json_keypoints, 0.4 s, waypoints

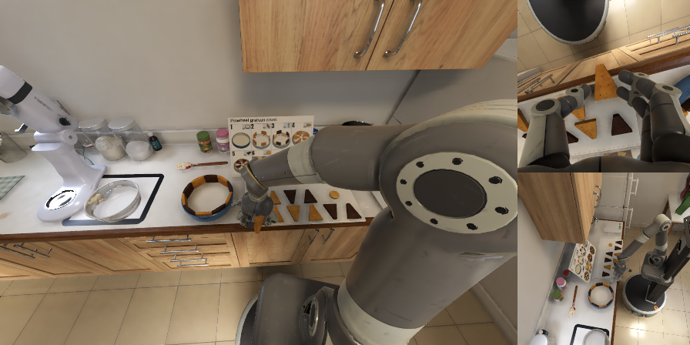R 350 237 50, 2 0 -100, 11 99 0, 45, tips 0 -35 176, 30 33 178, 0 33 178, -30 121 160. Base. Head 11 47. Camera 18 171 695, 67 13 -73, 18 -98 0
{"arm": {"points": [347.9, 236.6, 170.4, 346.5, 204.8, 50.3, 353.6, 269.0, 50.6], "thumb": [0.0, -35.0, 175.6], "index": [30.3, 33.0, 177.8], "middle": [0.0, 32.9, 177.8], "ring": [-30.3, 121.4, 159.8]}, "base": [0.0, 0.0, 0.000], "head": [0.186, 0.822]}

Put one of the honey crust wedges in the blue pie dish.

{"arm": {"points": [321.0, 235.2, 155.0, 330.4, 203.5, 35.2, 319.4, 267.4, 35.0], "thumb": [0.0, -34.3, 175.5], "index": [30.3, 33.2, 177.8], "middle": [0.0, 32.5, 177.7], "ring": [-30.3, 123.2, 158.2]}, "base": [0.0, 0.0, 0.001], "head": [0.170, 0.815]}
